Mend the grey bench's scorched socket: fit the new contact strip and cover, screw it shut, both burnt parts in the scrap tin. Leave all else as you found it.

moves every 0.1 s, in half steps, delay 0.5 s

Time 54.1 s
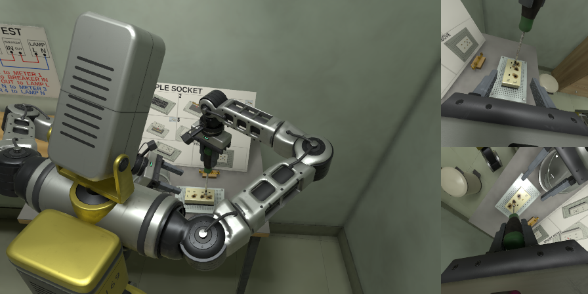C542 R505683431500600501425499567029e561626384 L485707431588547500500500400070e368662442

R499508502
R499514502500492500500
R499512502500450500500
R499506502500406500500e502508501
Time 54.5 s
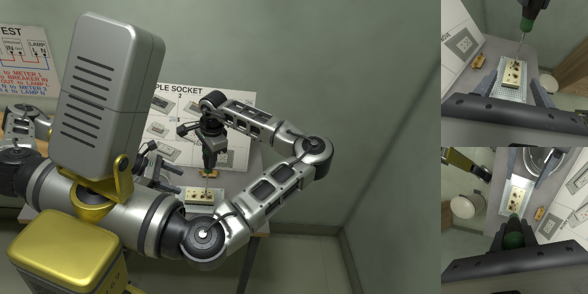C542 R506683431500600501450499587029e561625384 L485707431588547500500500400070e368662442

R499504502500384500500
R499504502502378501500
R499504502500378503500
R499504502500378503500
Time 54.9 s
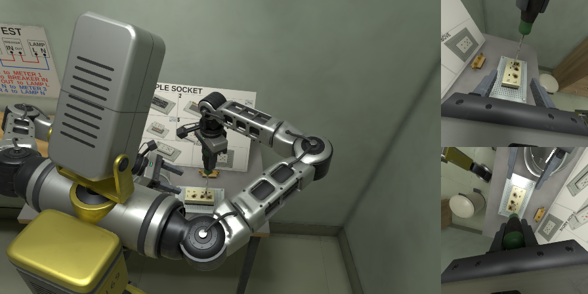C542 R506684431500600501445499583029e561626384 L485707431588547500500500400070e368662442

R498504499500378500500e502510501
R498504499502376501500
R498504499502376501500
R500504500500378500500
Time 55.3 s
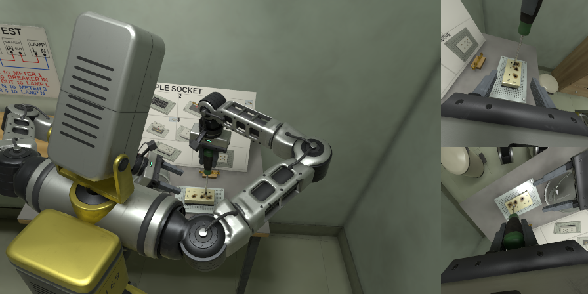C542 R505684431500600501401500514029e561628385 L485707431588547500500500400070e368662442

R498504499500378500500
R500504500500378500500e503510500
R500504500499376502500
R500504500499378502500
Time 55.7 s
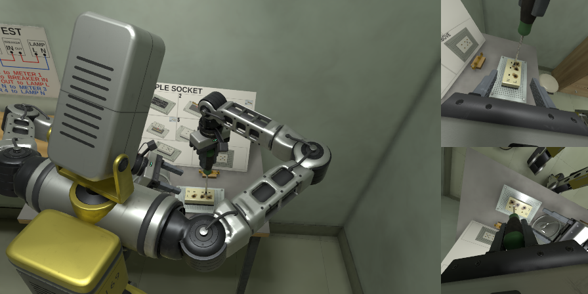C542 R505684431499600500427499432029e561630385 L485707431588547500500500400070e368662442

R501504498502378501500
R501504498502376501500e501504498
R501504498500376500500
R500504500500378500500
